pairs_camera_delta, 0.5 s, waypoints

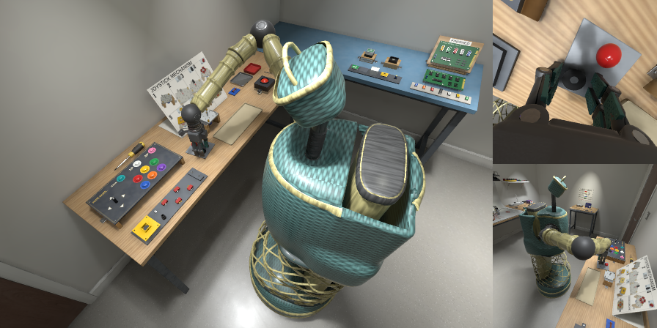R -229 -77 1272, 6 62 78, 23 -77 59, 54. Base. Camera 980, -5 -61 -79

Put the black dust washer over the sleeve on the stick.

position x=+1 y=+3 z=+4 rotation rx=+0.0 ry=+0.3 rz=+0.4 grip=-40
